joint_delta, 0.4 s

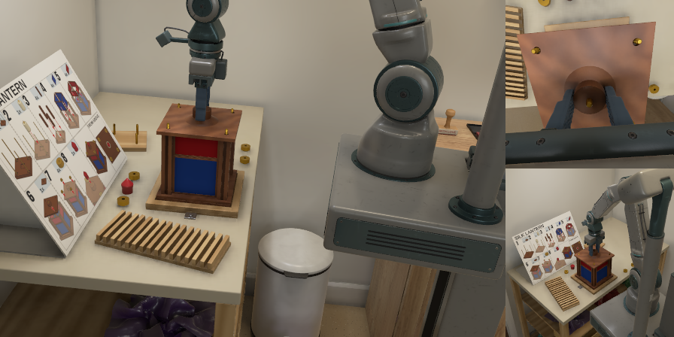R joints 12 18 8 123 -4 39 -9, 465 -31 197, 1 0 -100, 14 -99 0, 39. Torso joints 549. Base. Camera 170 1045 619, 14 -89 -44, -98 -20 8

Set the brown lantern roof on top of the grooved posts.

R496500498501495499505514 B500500500
